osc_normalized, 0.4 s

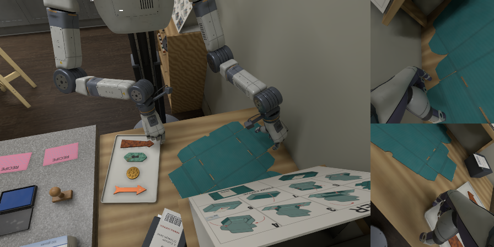R 421 -8 32, -23 -7 -97, 94 26 -24, 49, tips 15 3 125, 15 91 125, 6 44 74, -10 40 66, -21 39 60. L 562 432 50, -28 9 -95, -86 -48 21, 57, tips 15 2 124, 15 -96 125, 6 -44 74, -10 -40 66, -21 -39 59. Base. Camera 899 -7 747, -57 15 -81, 23 97 2

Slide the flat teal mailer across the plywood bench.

[0.224, 0.175, 0.080, 0.008, -0.031, 0.021, -0.02, 0.000, 0.000, 0.000, 0.000, 0.000, 0.000, 0.000, 0.000, 0.000, 0.000, 0.000, 0.000, 0.000, 0.000, 0.000, -0.002, 0.004, -0.003, 0.004, 0.005, 0.014, -0.20, 0.000, 0.000, 0.000, 0.000, 0.000, 0.000, 0.000, 0.000, 0.000, 0.000, 0.000, 0.000, 0.000, 0.000, 0.000, 0.000, 0.000, 0.000]
